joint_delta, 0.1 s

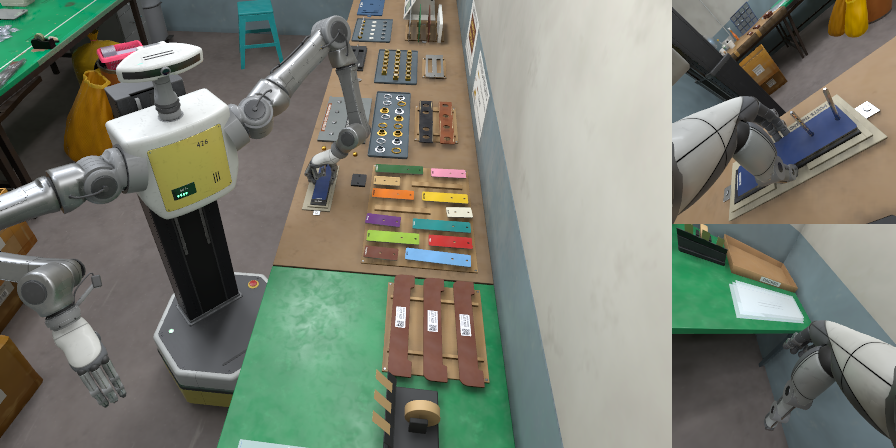R joints 7 96 -10 134 63 -59 56, 518 -428 190, 0 0 -100, 100 0 0, 104, tips 9 -10 133, 25 112 135, 7 113 135, -11 113 131. L joints 58 123 -125 123 -64 56 26, 97 470 21, 0 0 -100, 71 71 0, 46, tips 13 -20 134, 26 -81 135, 7 -81 135, -11 -47 60. Torso joints 657. Base. Camera 1272 -376 1139, -58 45 -68, 62 78 -2

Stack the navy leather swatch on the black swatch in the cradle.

L500499499499500498500501t500501500i500499500m500499500r500500500 B500500500
